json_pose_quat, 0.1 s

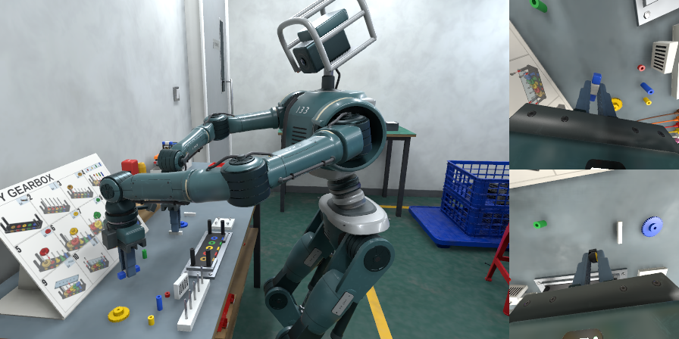R 498 30 858, 0 -1 -100, -16 -99 1, 14. L 590 247 855, 1 0 -100, -64 77 -1, 13. Base. Camera 383 973 1298, -13 -95 -27, -99 14 -1
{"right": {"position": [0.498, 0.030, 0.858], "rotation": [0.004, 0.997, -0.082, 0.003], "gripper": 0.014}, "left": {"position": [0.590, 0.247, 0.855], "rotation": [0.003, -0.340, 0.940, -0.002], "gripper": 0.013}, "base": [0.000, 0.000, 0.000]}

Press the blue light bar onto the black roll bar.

{"right": {"position": [0.483, -0.020, 0.877], "rotation": [0.002, 0.998, -0.069, -0.001], "gripper": 0.000}, "left": {"position": [0.564, 0.199, 0.872], "rotation": [-0.002, -0.475, 0.880, -0.002], "gripper": 0.000}}
